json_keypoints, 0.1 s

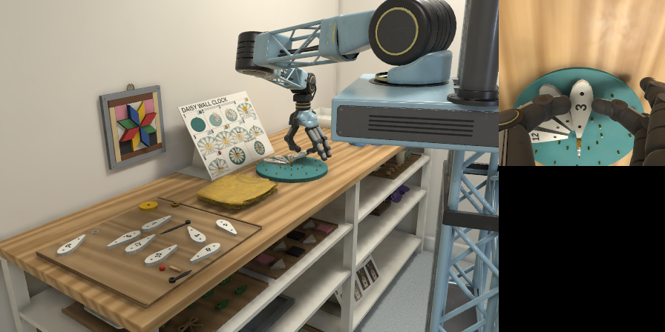R 473 -669 49, -3 1 -100, -97 23 3, 27, tips 0 -27 158, 30 95 176, 0 24 161, -30 106 172. Base. Camera 4 1023 583, 37 -87 -32, -93 -38 -3
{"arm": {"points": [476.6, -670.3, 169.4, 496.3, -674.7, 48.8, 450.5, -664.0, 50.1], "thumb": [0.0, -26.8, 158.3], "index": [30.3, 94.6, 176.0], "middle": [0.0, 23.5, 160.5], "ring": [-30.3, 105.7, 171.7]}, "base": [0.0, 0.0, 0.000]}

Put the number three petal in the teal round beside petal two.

{"arm": {"points": [477.4, -669.4, 169.2, 489.9, -672.0, 48.8, 458.6, -664.7, 49.7], "thumb": [0.0, -17.9, 153.5], "index": [30.3, 95.6, 175.8], "middle": [0.0, 9.4, 154.2], "ring": [-30.3, 105.4, 171.9]}}
